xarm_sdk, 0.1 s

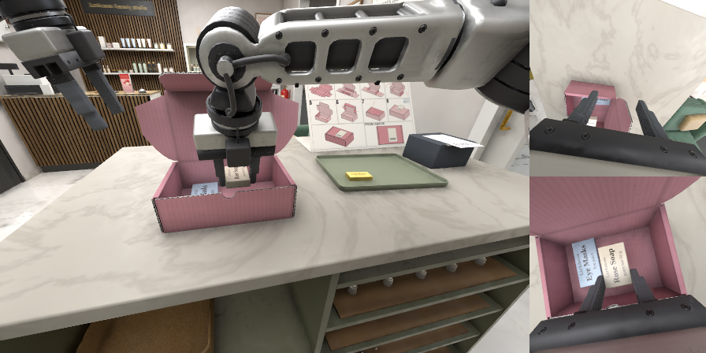R 461 -35 955, 42 0 -91, -1 -100 0, 44. L 542 180 1061, 17 -21 -96, 98 1 18, 68. Base. Head -12 27. Camera 130 -18 1122, 87 -18 -45, -20 -98 0
right.set_servo_cartesian([461.0, -35.2, 954.7, 180.0, -24.7, -0.6])
right.set_gripper_position(340)
left.set_servo_cartesian([541.6, 180.2, 1060.5, 169.6, 12.1, 88.1])
left.set_gripper_position(522)
base.move(0.0, 0.0, 0.0)
head.move(-11.6, 26.8)

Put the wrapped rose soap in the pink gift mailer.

right.set_servo_cartesian([489.4, -37.7, 918.0, 180.2, -24.8, -0.7])
right.set_gripper_position(263)
left.set_servo_cartesian([541.6, 179.7, 1060.6, 169.6, 12.1, 88.1])
base.move(0.1, 0.0, 0.0)
